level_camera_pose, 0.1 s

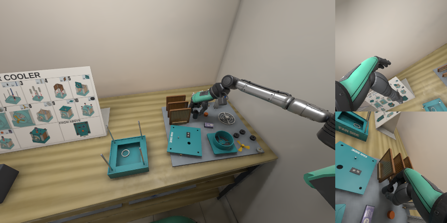R 154 479 478, 0 100 0, -94 0 35, 9, tips 15 30 124, 15 65 125, 7 44 63, -10 41 57, -22 41 52. L -197 -17 437, 0 100 0, 23 0 -97, 96, tips 15 12 123, 21 -106 124, 4 -106 125, -13 -107 122, -28 -104 102. Base. Head -14 41. Camera 548, 1 70 71, 100 -1 0
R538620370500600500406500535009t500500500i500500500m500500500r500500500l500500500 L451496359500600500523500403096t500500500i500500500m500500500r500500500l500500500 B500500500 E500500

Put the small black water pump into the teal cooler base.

R538617370500600500406500535000t503532486i506468485m500500499r499500500l501499500
